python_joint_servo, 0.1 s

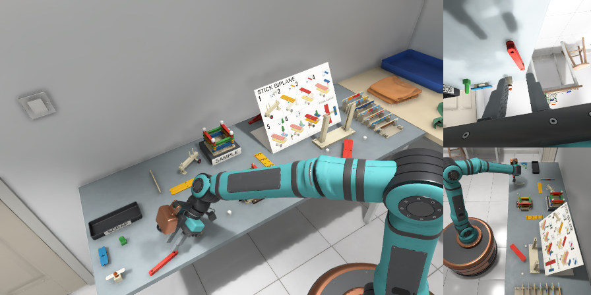R joints -14 6 113 58 51 -98, 688 312 69, 17 73 -66, -97 23 0, 28. Base. Camera 214 519 902, 51 -53 -67, -77 -63 -9
arm.servo_j([-0.248, 0.098, 1.980, 1.019, 0.895, -1.703])
arm.gripper.move(0.028)
base.move(0.000, 0.000, 0.000)

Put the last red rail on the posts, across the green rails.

arm.servo_j([-0.276, 0.149, 1.969, 1.051, 0.915, -1.778])
